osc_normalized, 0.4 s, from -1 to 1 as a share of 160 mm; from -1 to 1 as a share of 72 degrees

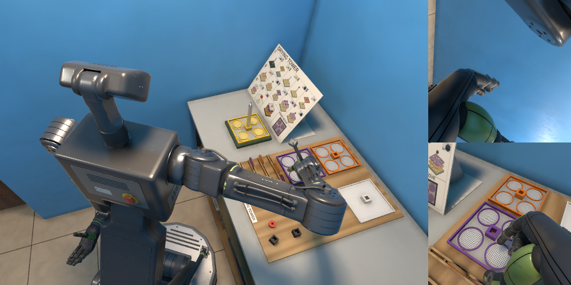R 356 -504 905, 26 40 -88, 72 -68 -10, 27, tips 15 17 124, 15 76 125, 7 43 74, -10 40 66, -21 39 60. L -145 284 701, -64 16 75, 77 15 62, 96, tips 15 12 123, 21 -106 124, 4 -106 125, -13 -107 122, -28 -104 102. Base. Camera -364 -386 1854, 61 19 -77, 29 -96 -1

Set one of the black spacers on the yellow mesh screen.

[-0.136, -0.205, -0.041, -0.017, -0.060, 0.115, 0.43, 0.000, 0.000, 0.000, 0.000, 0.000, 0.000, 0.000, 0.000, 0.000, 0.000, 0.000, 0.000, 0.000, 0.000, 0.000, 0.000, 0.000, 0.000, 0.000, 0.000, 0.000, -1.00, 0.000, 0.000, 0.000, 0.000, 0.000, 0.000, 0.000, 0.000, 0.000, 0.000, 0.000, 0.000, 0.000, 0.000, 0.000, 0.000, 0.000, 0.000]
